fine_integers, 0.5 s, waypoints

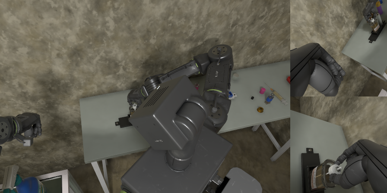R 433 -230 1009, -2 0 -100, 97 22 -2, 8, tips 12 25 104, 15 53 105, 5 38 53, -9 34 48, -18 34 44. L 458 186 1255, 0 0 -100, -54 84 0, 0, tips 17 -37 67, 14 -40 105, 5 -37 63, -8 -34 56, -18 -33 50. Base. Camera -45 239 1902, 42 -47 -78, -75 -66 0
43350,-23000,100863,-19483,-24431,134,767,1200,2507,10386,1507,5316,10542,541,3752,5257,-854,3419,4829,-1783,3397,4361,45843,18558,125495,-8846,30115,-29,0,1744,-3696,6739,1443,-4020,10460,495,-3653,6275,-824,-3392,5559,-1836,-3266,4990,0,0,0

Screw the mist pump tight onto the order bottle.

43455,-22513,100839,-27853,-14031,-136,0,1800,4907,9486,1747,2966,9441,542,3757,5241,-854,3519,4729,-1783,3497,4261,45844,18492,125513,-8848,30122,-48,0,1742,-3705,6732,1438,-4051,10566,519,-3686,6353,-818,-3381,5600,-1772,-3276,4998,-1,-3,-2
